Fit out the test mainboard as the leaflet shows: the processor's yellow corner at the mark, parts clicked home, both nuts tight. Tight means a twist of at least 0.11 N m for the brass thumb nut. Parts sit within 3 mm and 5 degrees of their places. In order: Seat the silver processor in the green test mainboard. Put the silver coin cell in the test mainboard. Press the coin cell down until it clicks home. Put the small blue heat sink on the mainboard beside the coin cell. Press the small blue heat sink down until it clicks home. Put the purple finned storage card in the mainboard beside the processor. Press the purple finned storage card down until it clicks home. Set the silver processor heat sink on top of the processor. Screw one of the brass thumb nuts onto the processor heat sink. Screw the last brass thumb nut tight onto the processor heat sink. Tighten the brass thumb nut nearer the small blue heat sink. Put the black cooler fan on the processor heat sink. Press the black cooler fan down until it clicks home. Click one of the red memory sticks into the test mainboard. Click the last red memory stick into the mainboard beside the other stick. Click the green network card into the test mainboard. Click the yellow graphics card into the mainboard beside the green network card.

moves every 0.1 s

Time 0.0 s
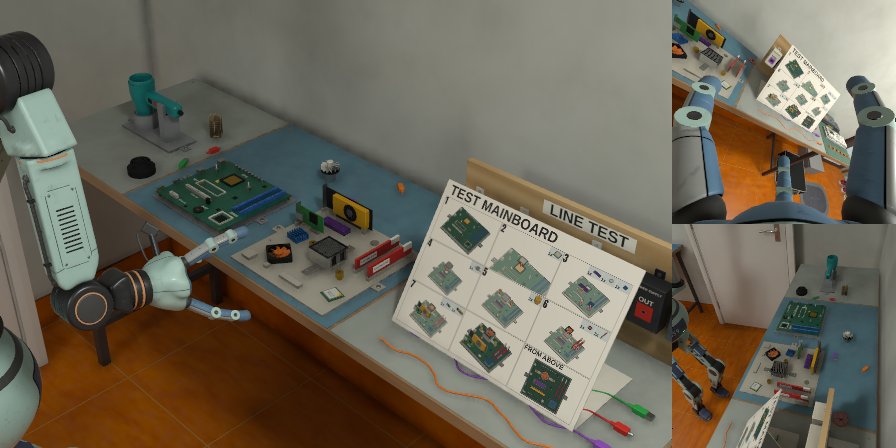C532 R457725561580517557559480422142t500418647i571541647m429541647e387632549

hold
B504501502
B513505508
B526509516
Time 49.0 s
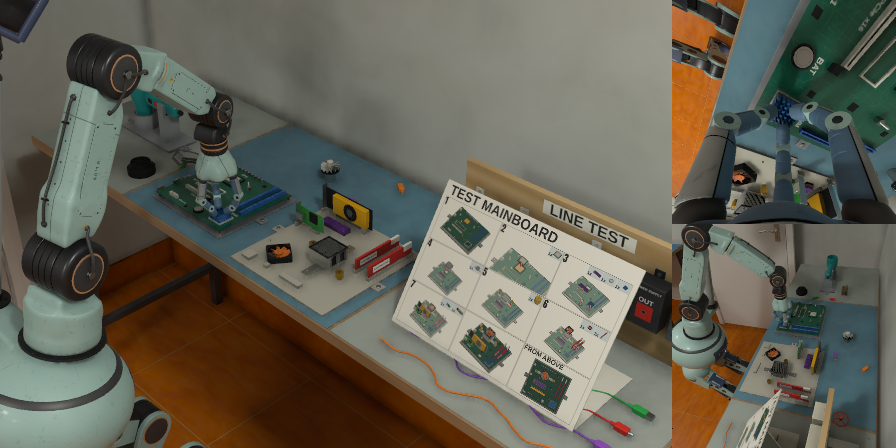C532 R435781700500600501571499570017t500483646i515507646m485507646e398667638

R499495500t500509496i491496496m509496496
R499492500t500509497i490495495m511495495
R500493499t500496502i504502502m497502502
Ri507504504m493504504
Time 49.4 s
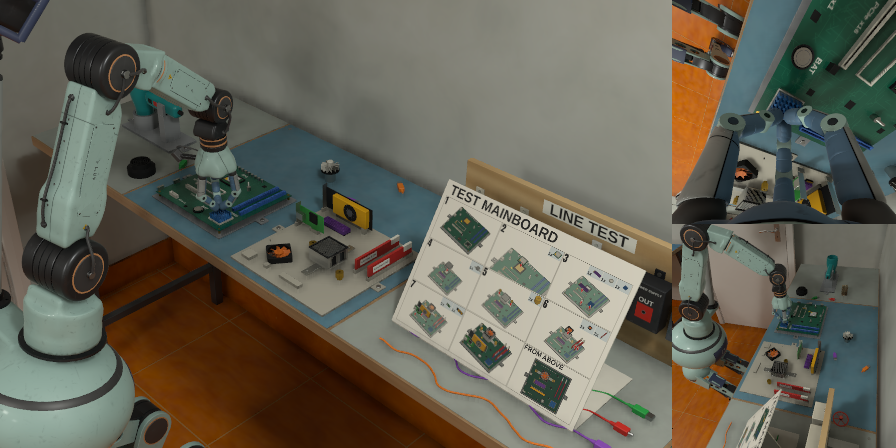C532 R435778700500600501571500570007t500488645i510506644m491505644e398667637

R500500500
hold
R501498499t500491500i508504500m492505500
R506494498500501499500t500480500i517510500m483510500
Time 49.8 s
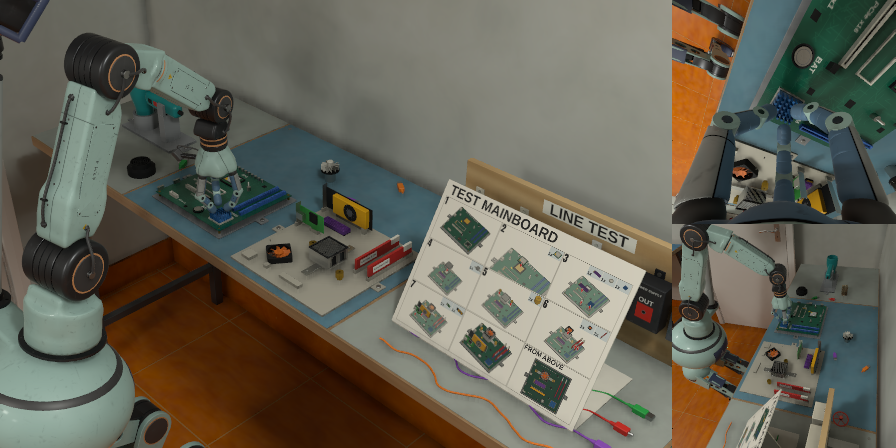C532 R435778700500600501571500570024t500479647i517510646m483510646e398666636

R511491497501502498500t500470500i527515500m473515500
R516490494503502495500t500465500i532519500m468518500
R519491492506503492500t500472500i526515500m474515500
R521493492510504490500
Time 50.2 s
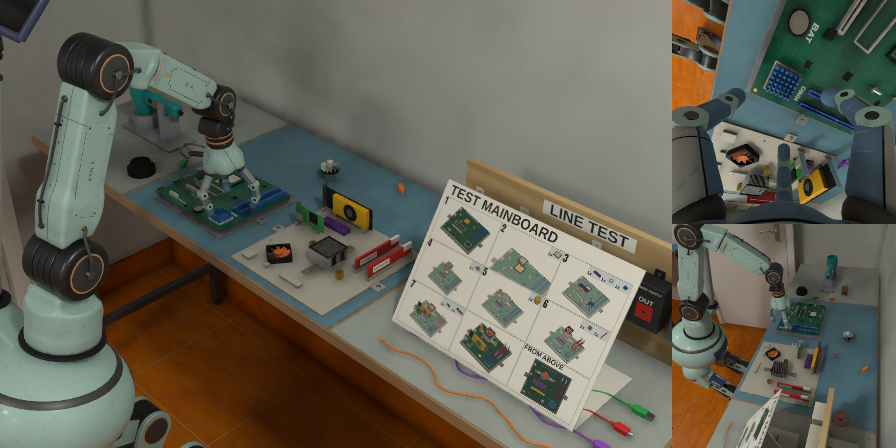C532 R443774697509599507574489567100t500441647i550529647m450529647e396665632

R522494492512503489500
R521495492513503488500
R521496491513503489500
R526495490511504490500
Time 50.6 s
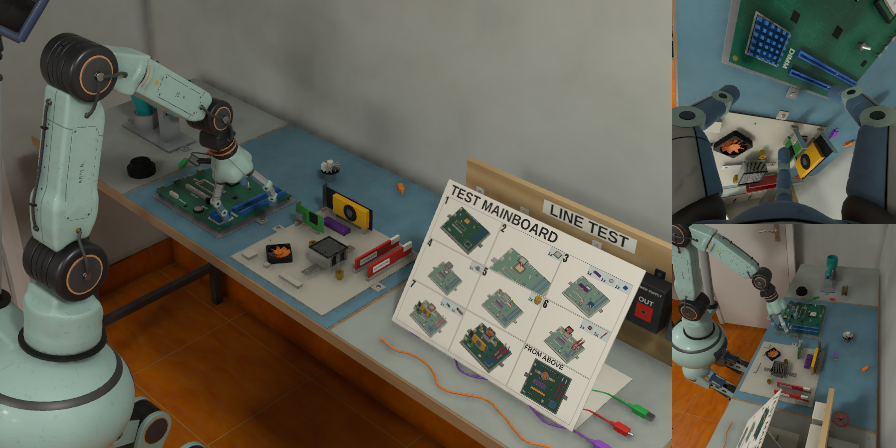C532 R453771694525594525573465559108t500437647i554531647m446531647e391662625

R532495489509505492500
R537495488504506495500
R540495487500507497500
R541496488498507498500
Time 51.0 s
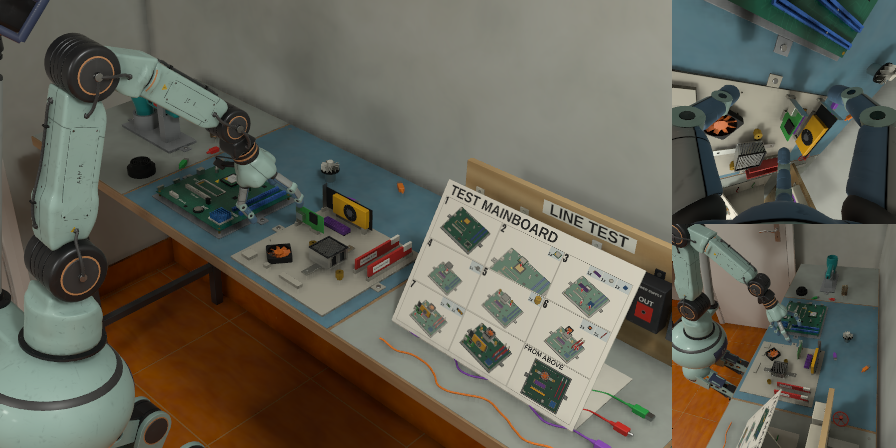C532 R470769689533590527575457550109t500437647i554531647m446531647e392662625

R538497489496506500500
R532498491491506503500
R527499493487506505500
R522499495484506506500
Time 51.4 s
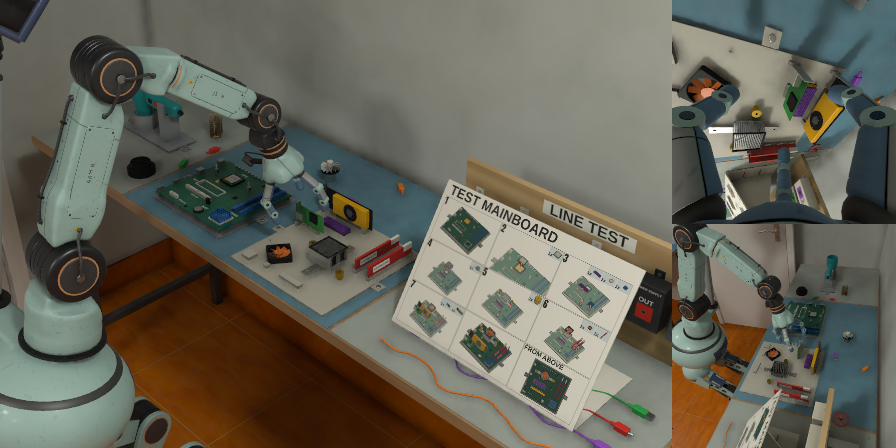C532 R483768685530595511582469549109t500437647i554531647m446531647e401666631

R519499496483505507500
R518500497483505507500
R518501497483505506500
R517501497484505506500
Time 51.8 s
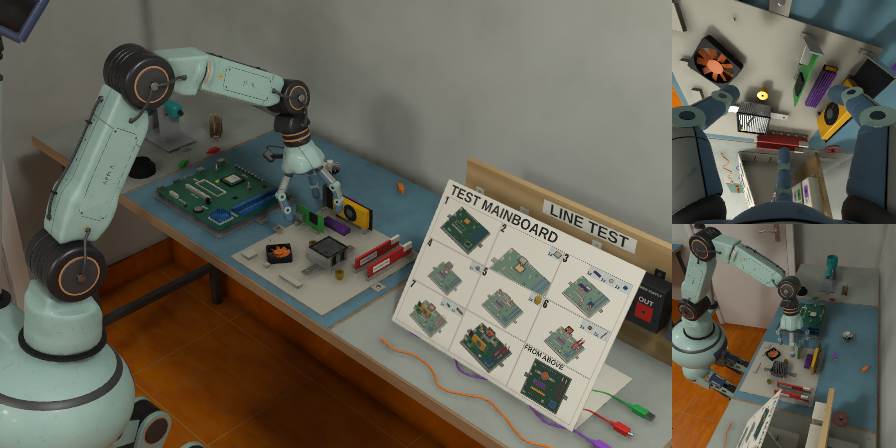C532 R489769682521597487587488548109t500437647i554531647m446531647e412673640

R516502497486505505500
R516503496488504503500
R515504496490503502500
R512507497493502501500
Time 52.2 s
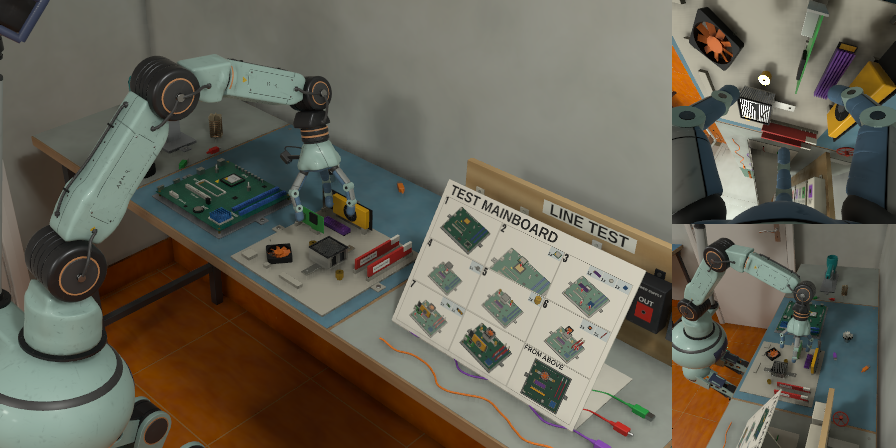C532 R497770680513594468590502543109t500437647i554531647m446531647e422683648

R510508497496502500500
R505508499498501500500
R501506500
R500504500
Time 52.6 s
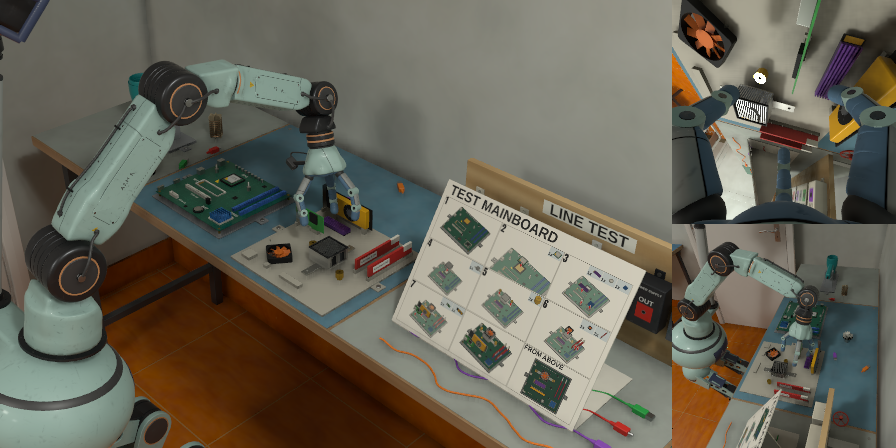C532 R499773680513593465591504542109t500437647i554531647m446531647e425686650

hold
hold
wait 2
R500508501
R500516501
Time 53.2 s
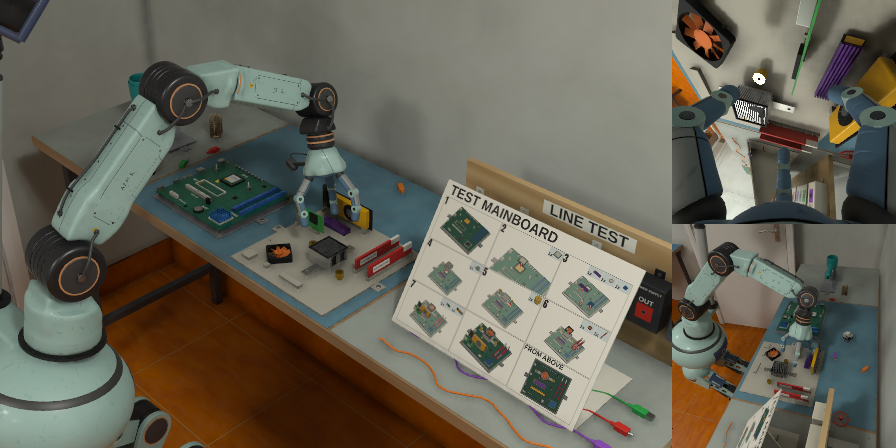C532 R499774679513593465591503542109t500437647i554531647m446531647e425686650

R500516501
R500510501
R500505500
hold
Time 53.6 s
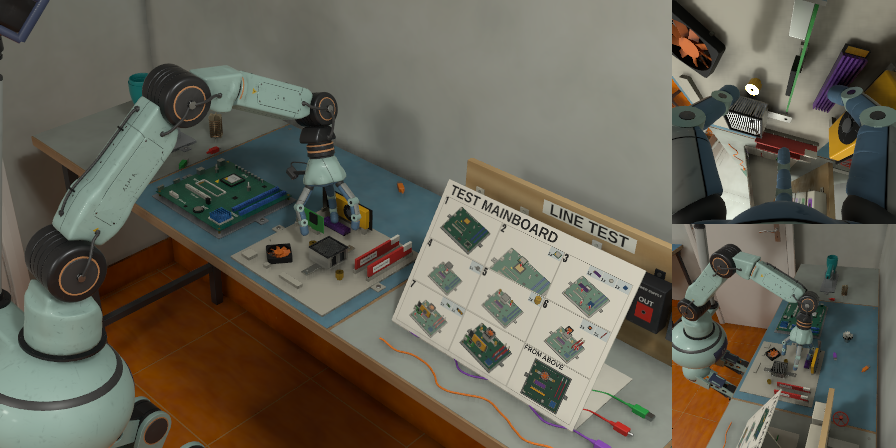C532 R498779680513593465591503542108t500437647i554531647m446531647e426688651

Ri501501500
R500501500
hold
R500502500
Ri502501500
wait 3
R500502496
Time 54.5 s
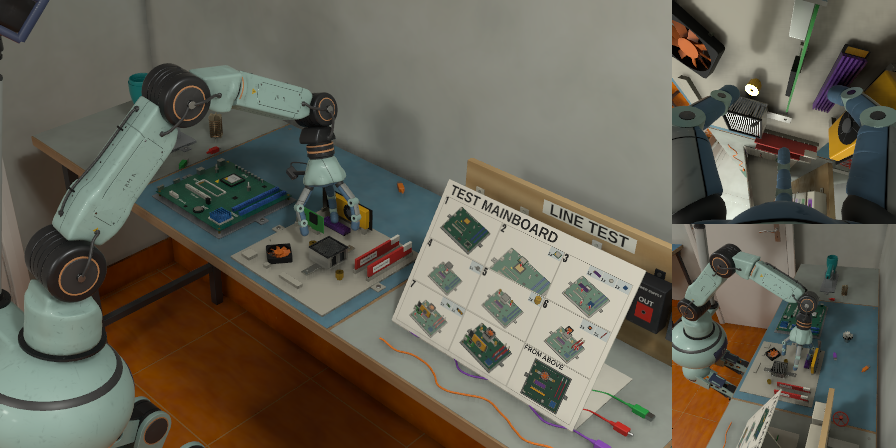C532 R498779680513593466591503542108t500437647i554531647m446531647e426688651

R500502490i503502500
R500502484i502501500
R500503482
R500503483i497498501
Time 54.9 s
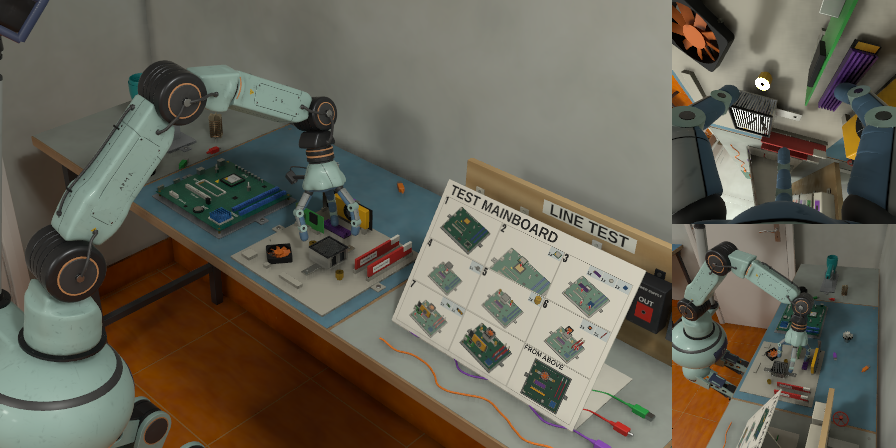C532 R498779674513593467591502542113t500437647i559535645m446531647e425685648

R499502485i496497501
R500502489i494495502
hold
R500502498i494495502
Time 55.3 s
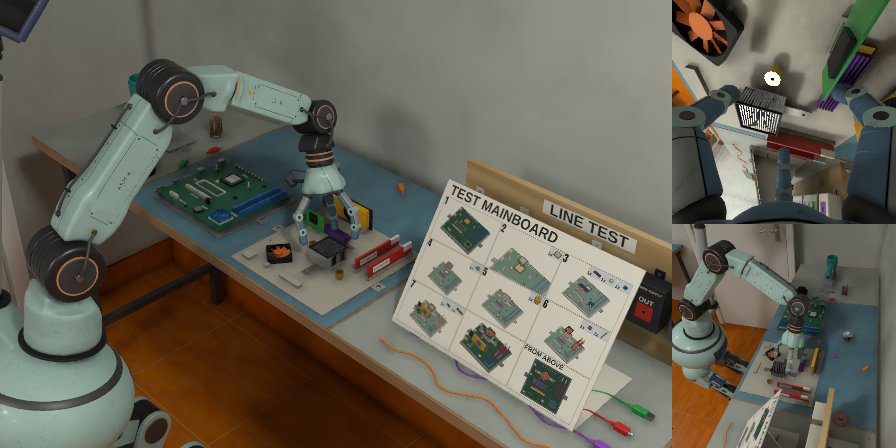C532 R498779671513593466591503542111t500437647i557533646m446531647e425684647

Ri495495501
Ri495495501
hold
hold
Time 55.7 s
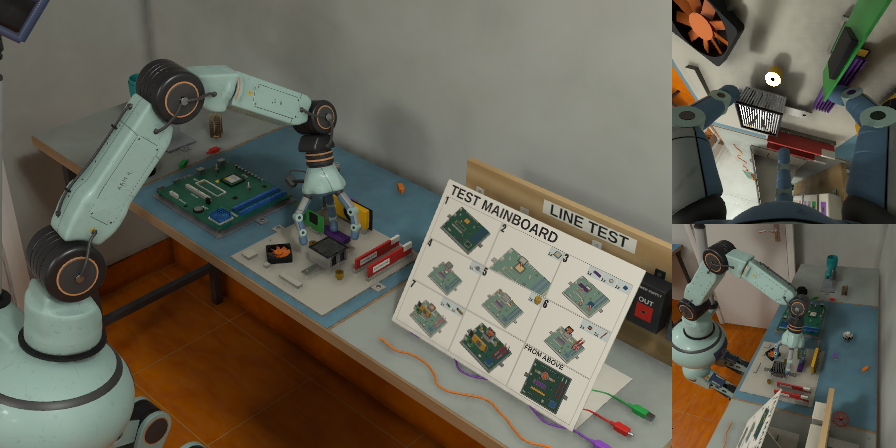C532 R498779671513593466591503542109t500437647i554531647m446531647e425684647

hold
R500497499t500505500i494496500m505497500
R500493500t500511500i490494500m510494500
R501490503501498501500i490495500m510494500
R501491505503496502500t500508500i490495500m510494500
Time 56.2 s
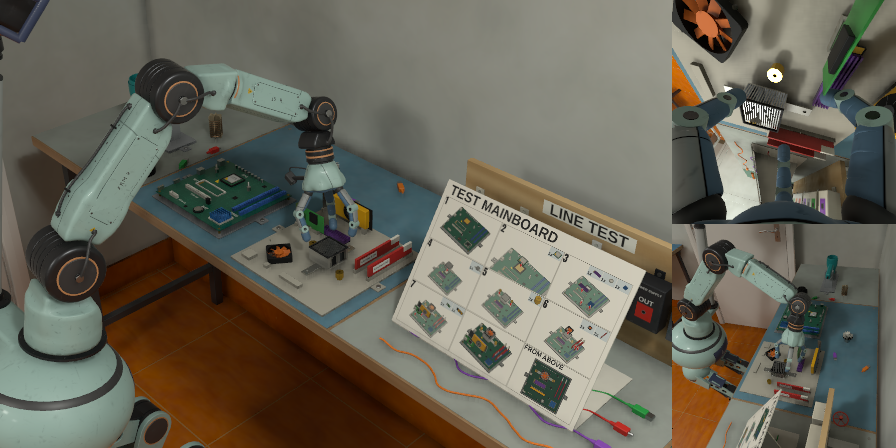C532 R498777671513593466590503543090t500446647i545526647m454527647e424683646

R502492507505495504500t500505500i490494500m510494500
R503494510506494505500t500505500i490494500m510494500
R504495513507493505500t500506500i489494500m510494500
R503497513508492505500t500511500i489494500m511494500
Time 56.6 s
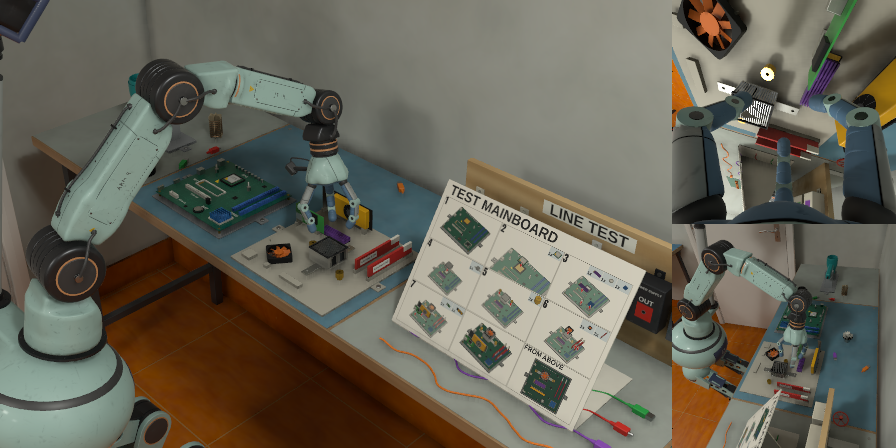C532 R499774676509596475586505551068t500453647i534519647m465520647e425683645

R503498512509492505500t500512500i495497500m506497500
R503499512508492505500t500513500i496497500m505497500
R503500511507492504500t500502499i496498499m503498499
R503501510507493503500t500504499i492496498m508495498
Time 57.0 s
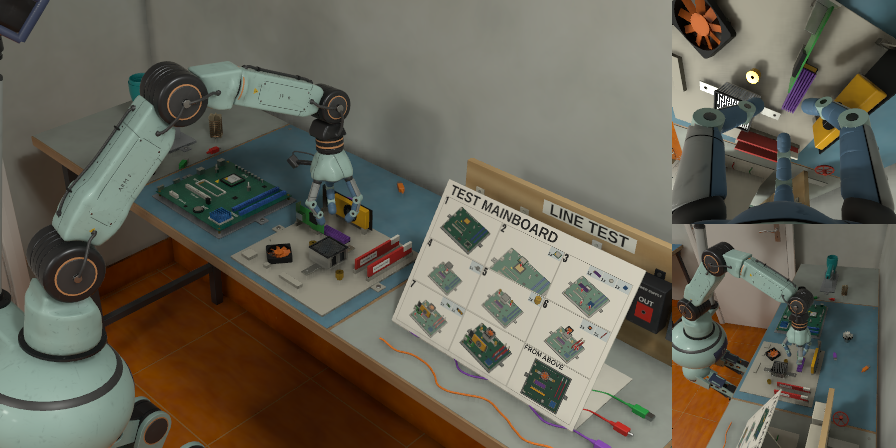C532 R501774681504599487578504562049t500466647i527515647m472516647e427684645

R503501509507495503500t500503499i498499499m502499499
R502502508506496502500t500507499i496498499m504498499
R502504507504496502500t500503500i503502501m498501501
R501505505503496502500t500501500i499499500m502499500
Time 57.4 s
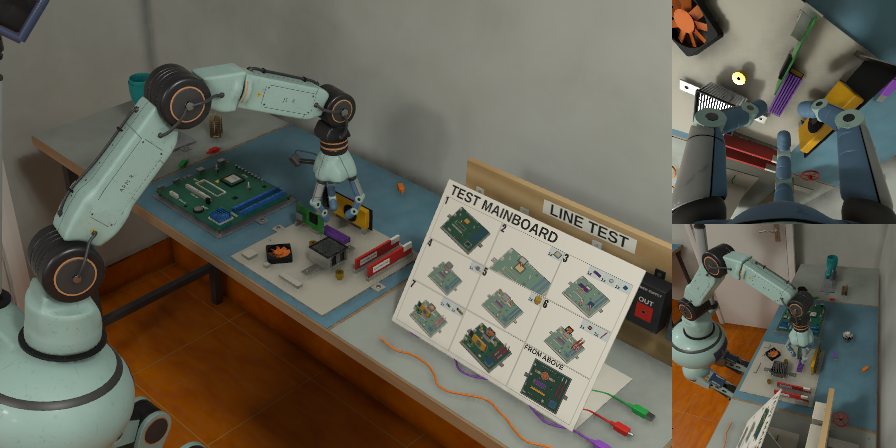C532 R501775685501600496574502568040t500470646i523513646m476514646e428685645

R501506503t500500501i503502501m498501501
R500506501502499500500
R500505501
R500503500500500500500
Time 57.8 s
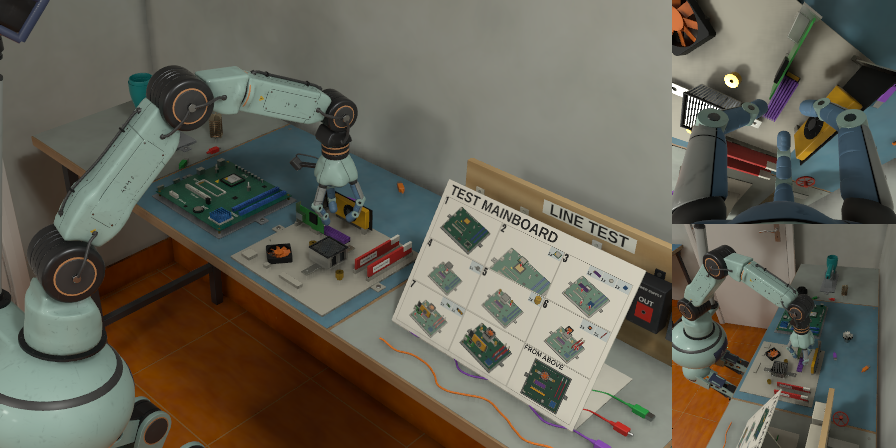C532 R502777686501600499572500569043t500470647i525515647m475514646e429686645

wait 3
R500500500
hold
hold
R500508499501499500500
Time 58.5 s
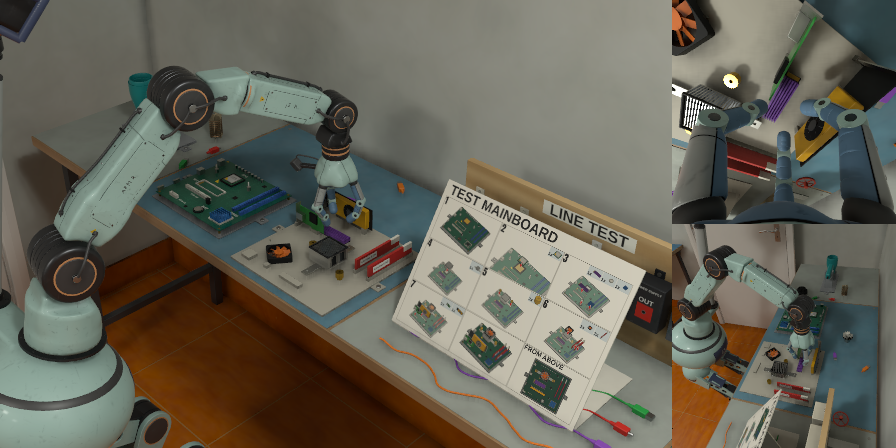C532 R502778686501600499572501569043t500470647i526515647m475515646e429686645

R500515499
R500518499
R500518500501499500500
R500514500
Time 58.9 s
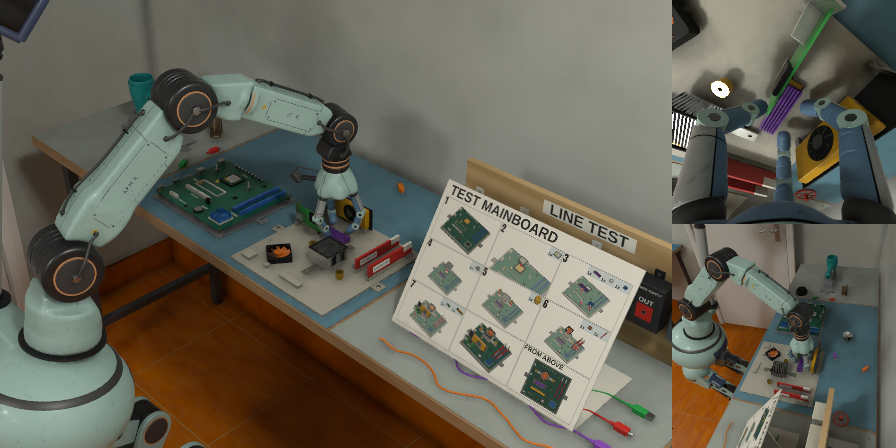C532 R502785686500600500571500570043t500470647i526515647m475515646e431688645

R500508499
R500504500
R500501500
hold
hold
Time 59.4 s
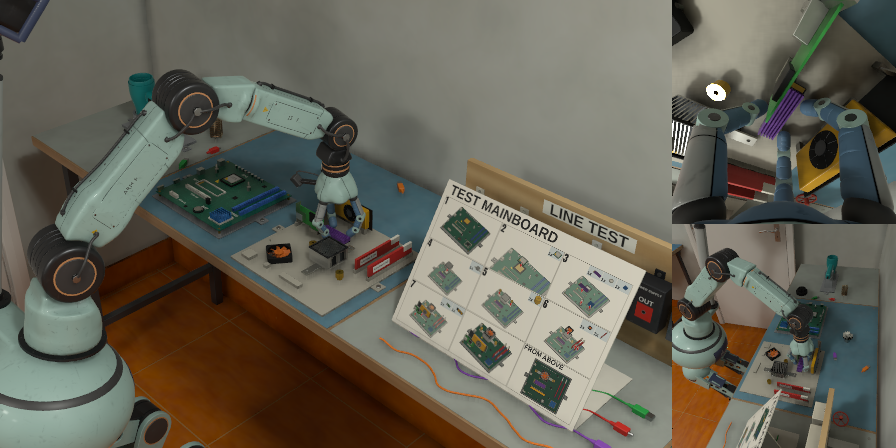C532 R502787685500600500571500570043t500470647i526515647m475515646e431688646

R500500500t500505500i496497500m504498500
hold
Rt500506500i496497500m504498500
Rt500505500i496498500m504498500
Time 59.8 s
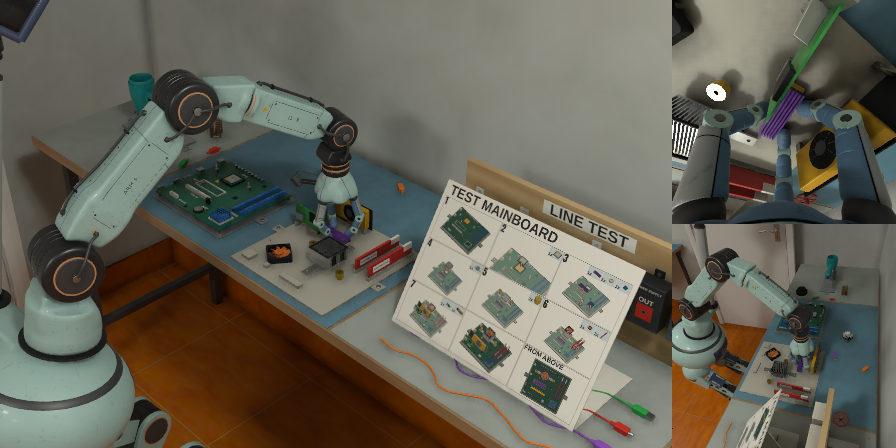C532 R502787685500600500571500570034t500476647i522512647m478513647e431688646

Rt500505500i496498500m504498500
Rt500500499i499500500m504497500
Rm504497500
Rt500500499m505496499
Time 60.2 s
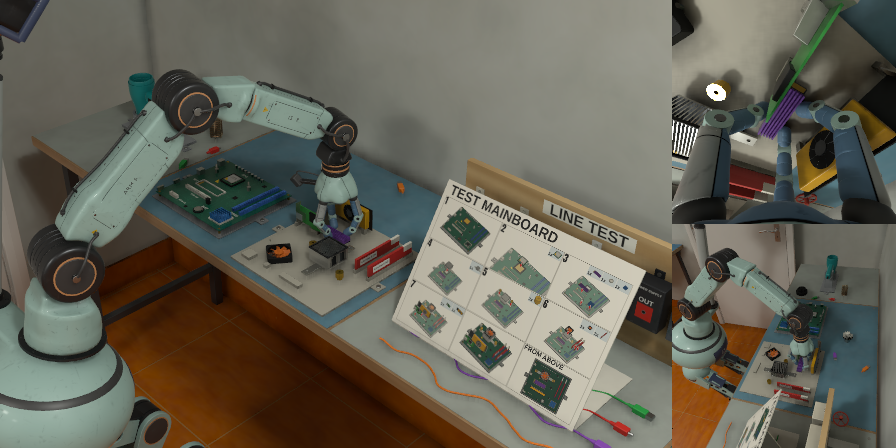C532 R502787685500600500571500570031t500475647i520512647m482511647e431688646

Rt500504499i497497499m502498499
Rt500507498i493495497m504497497
Ri494496498m503497498
hold
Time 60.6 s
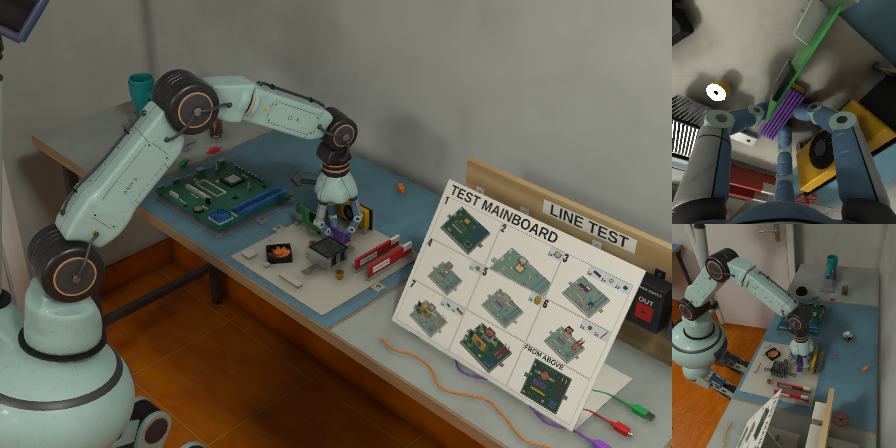C532 R502787685500600500571500570026t500477647i517511646m484511646e431688646

Ri498497499
Ri499497499
hold
R500498500i499496499m502495498
R500487500
R499474500
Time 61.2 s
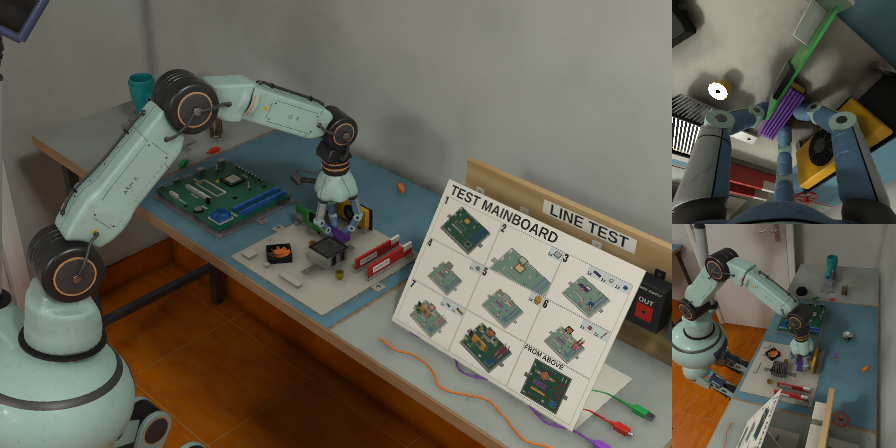C532 R502785686500600500571500570026t500477647i517511646m484510646e431688645

R495460503i499496499m501496499
R489452507501500498500
R477462513505500493500
R467477518510500487500
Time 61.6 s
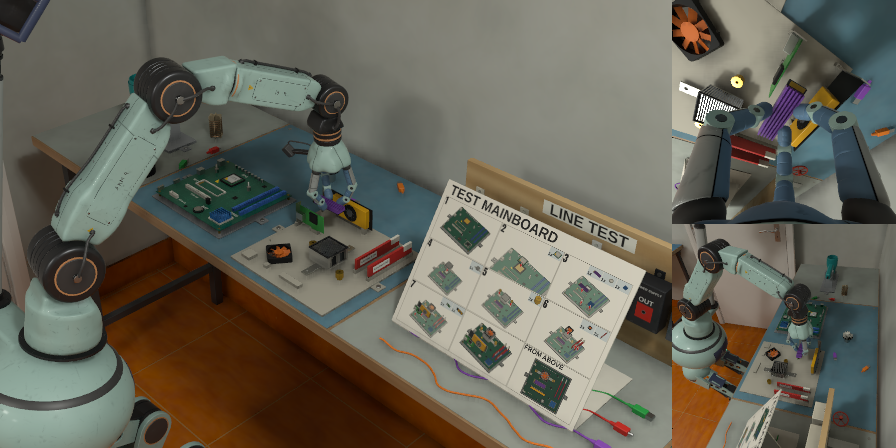C532 R497768689505600503571494570026t500477647i517511646m484511646e422679642

R465489520514500483500
R466496519516500483500
R464499520516500485500
R461501522515500487500
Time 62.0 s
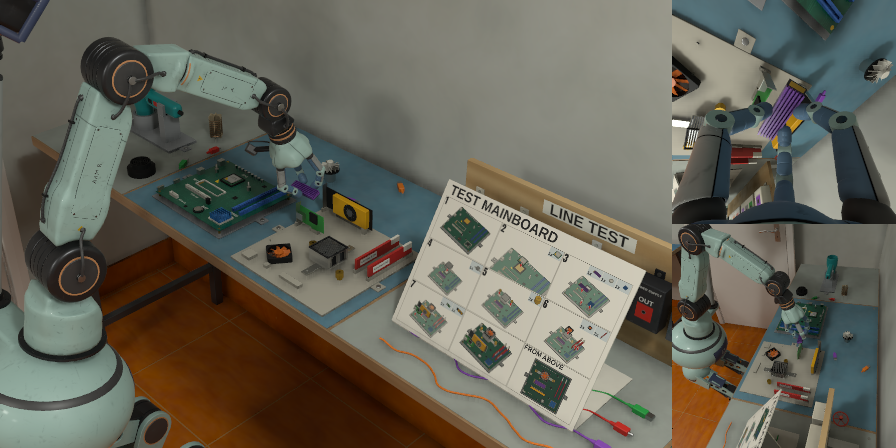C532 R484764697527594522566465566026t500477647i517511646m484511646e402667633

R456504527512499494500
R452506532508498501500
R450508534505498505500
R449510534503499507500
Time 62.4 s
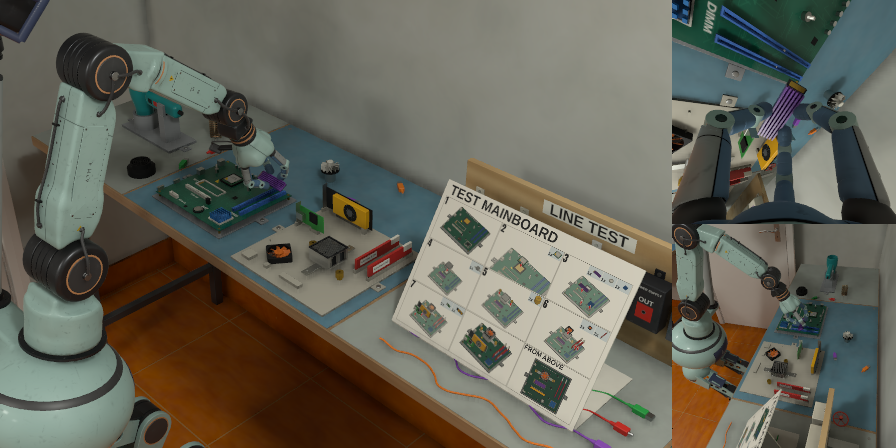C532 R462766712532587537563451560026t500477647i517511646m484511646e395664630

R454510532497499510500
R459510529490499513500i500496499m500496499
R466510527485499514500
R469510524482499514500
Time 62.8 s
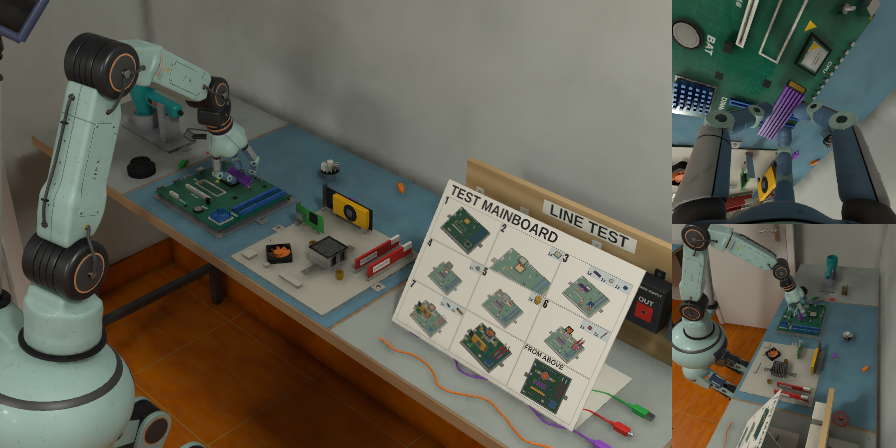C532 R443771724517595526569470565026t500477647i517511646m483511646e398668639

R471511522482500513500
R472512522484500511500
R474514520488500507500
R478515516493500504500
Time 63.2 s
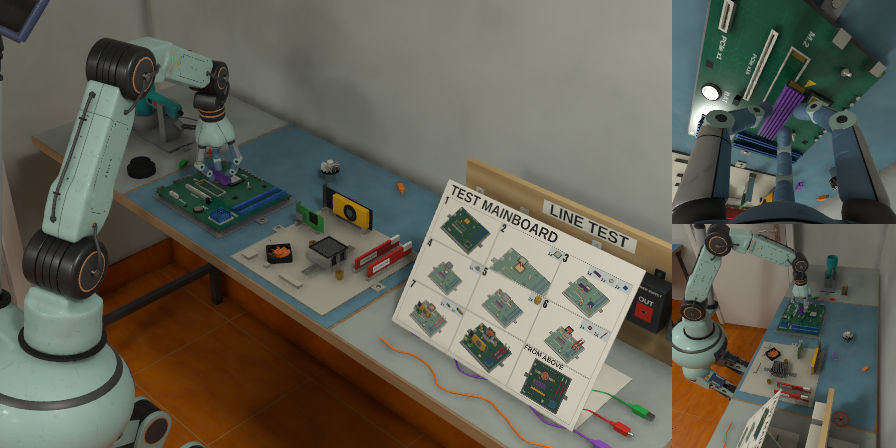C532 R431776733502600503572497569026t500477647i517511646m483510646e401677656

R486514509497500502500
R495512503
R500507500
R501503500
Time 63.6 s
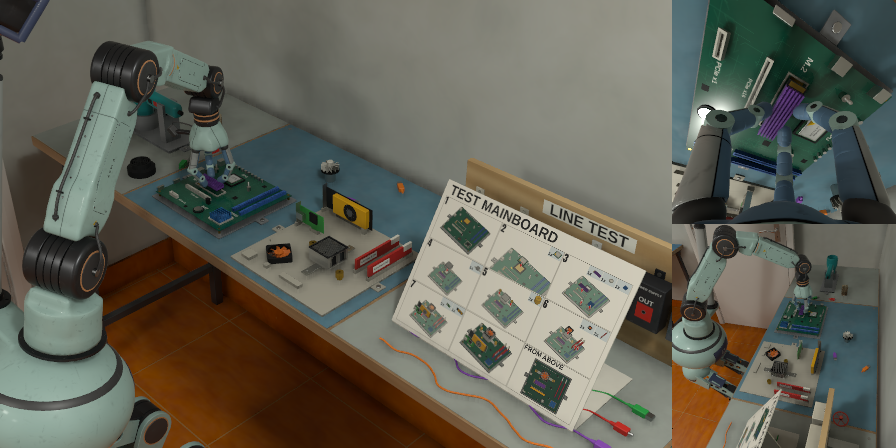C532 R427781735500600500572500569026t500477647i517511646m483510646e402679660

hold
hold
hold
R500501500500500501500
R499502501499500502500
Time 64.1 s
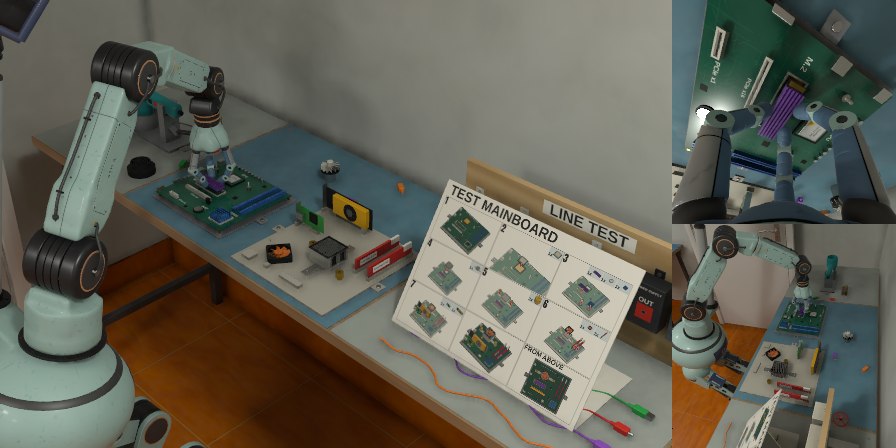C532 R427782735500600500572500569026t500477647i517511646m483510646e402680660

R499503501499500502500
R500503501
R500503500
R500503500
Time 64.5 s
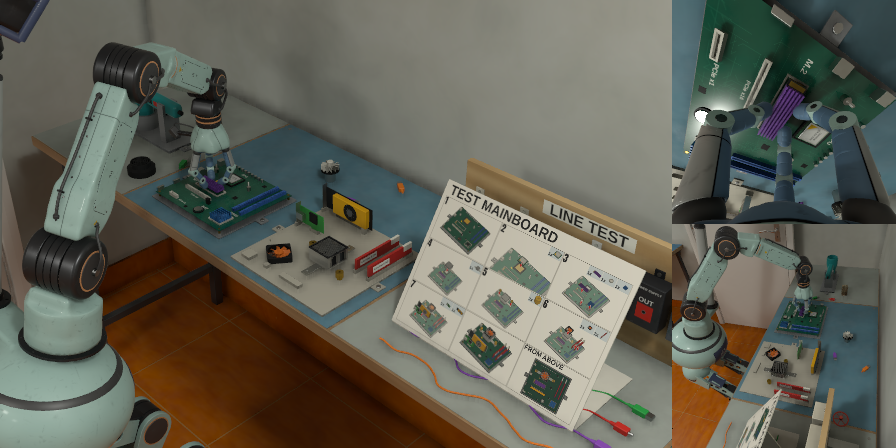C532 R427783735498600499572502569026t500477647i517511646m483510646e402681661

R500503500
R500502500
R500501500
hold
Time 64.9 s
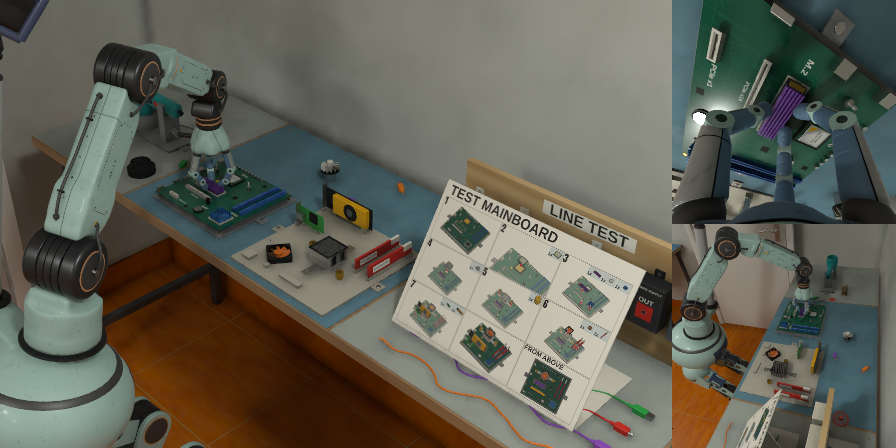C532 R427784735498600499572502569026t500477647i517511646m483511646e403681661

hold
Rt500503499i500498500m500498500
Rt500499500i499500500m501500500
Rt500498500i502501500m498501500
Rt500496500i504502500m496502500
Rt500496500i505502500m495502500
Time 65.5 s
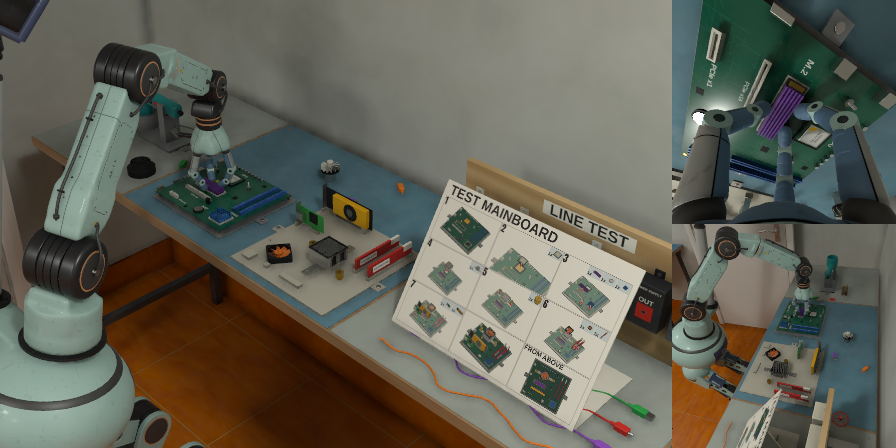C532 R427784735498600499572502569030t500474647i519512646m482512646e403681661

hold
Rt500499500i503502500m496502500
Ri503501500
R500498500
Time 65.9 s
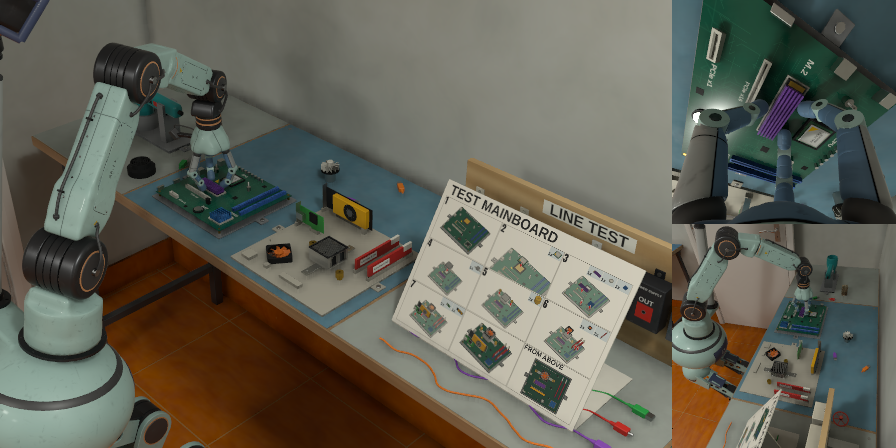C532 R427784735498600499572502569039t500471647i523514646m477514646e403681661

R500492500500500499500m498500501
R499490499
R496493498501500499500
R496497498501500499500
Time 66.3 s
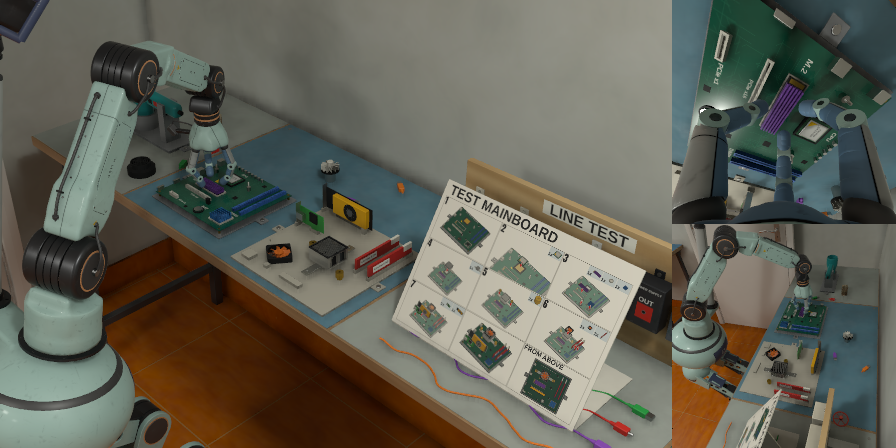C532 R426781735499600500572501569041t500471647i524514646m475514647e402679660

R497498498
hold
hold
hold
Rt500506500i497498501m505497500
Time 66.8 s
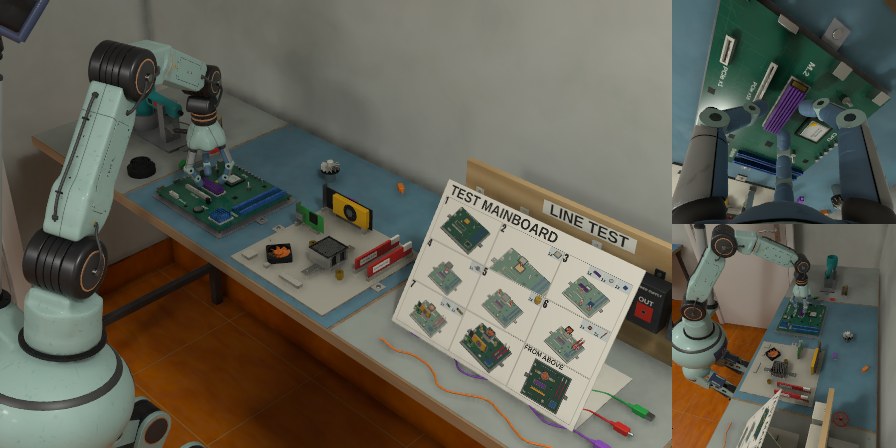C532 R425780734500600500572500569041t500471647i524514646m475514647e401679659

hold
Rt500506500i496498501m505497500
Rt500506500i495497500m505497500
Rt500506500i494497500m505497500
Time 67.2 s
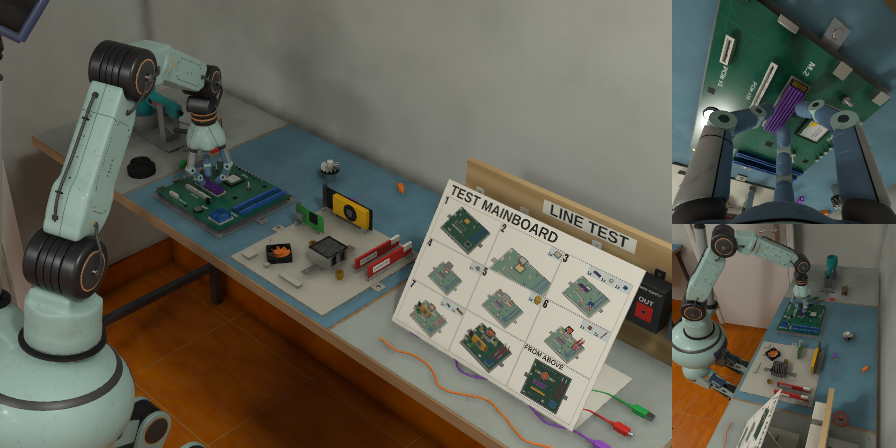C532 R425780734500600500572500569027t500480647i520511647m481510647e401679659

Rt500506500i494497500m505497500
Rt500506500i495497500m505497500
Rt500506500i494497500m505497500
Rt500506499i494497499m505497499
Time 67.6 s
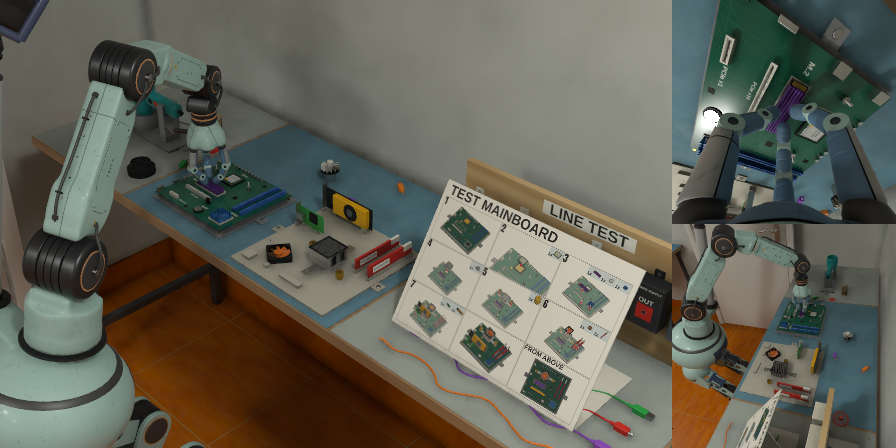C532 R425780734500600500572500569015t500486647i514508647m486508647e401679659

Rt500506499i494497499m506497499
Rt500505500i495497500m505497500
Rt500504500i496497500m504498500
Rt500504500i496497500m504498500
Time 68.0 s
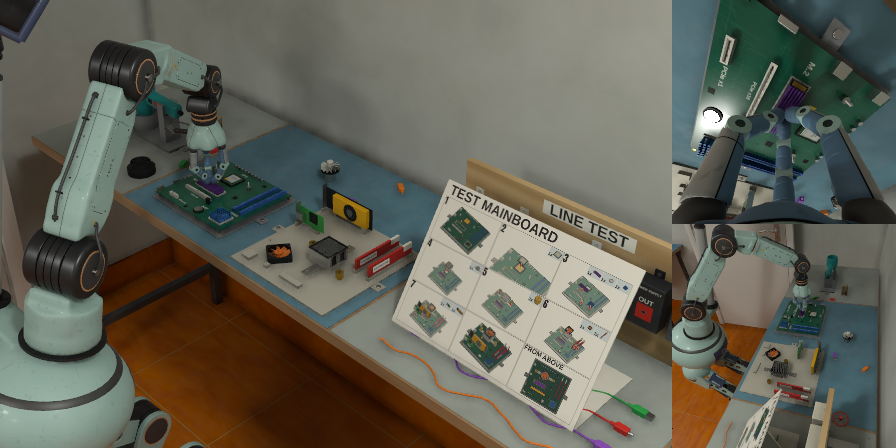C532 R425780734500600500572500569001t500493647i508505647m492505647e401679659

Rt500501500i498499499m502499499
R500502500t500504498i495497497m506497497
R500504500i494496497m506496497
R500506500t500504498
R500508500
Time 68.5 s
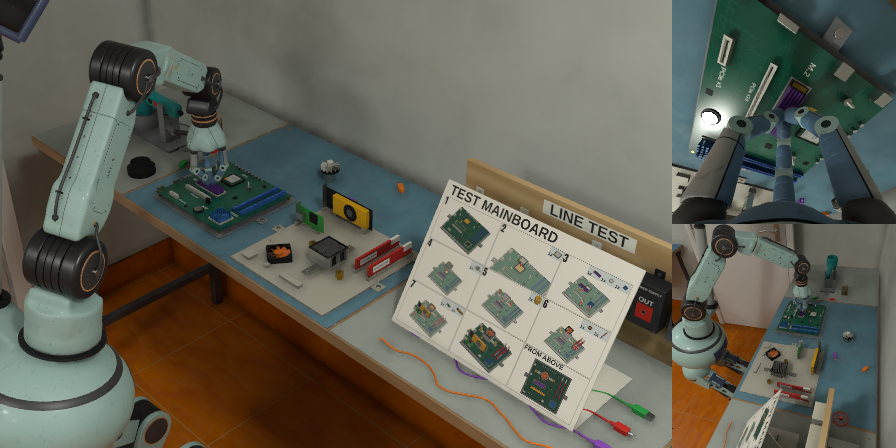C532 R425781734500600500572500569000t500493647i507504647m493504647e401679659

R499511500t500506497i493496496m507496496
R500514500t500509495i489494493m511494493
R500516500t500511495i487492492m513492492
hold
